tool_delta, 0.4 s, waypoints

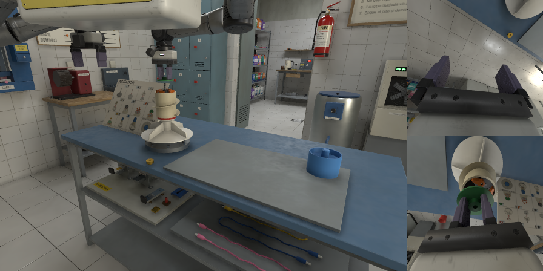R -164 83 1012, 0 100 -1, -98 0 19, 24. L -418 28 888, 0 100 0, 96 0 -29, 94. Base. Camera 404, 0 33 95, 100 -1 0

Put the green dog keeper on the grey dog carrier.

R488507504500499495494 L500500500 B500500500
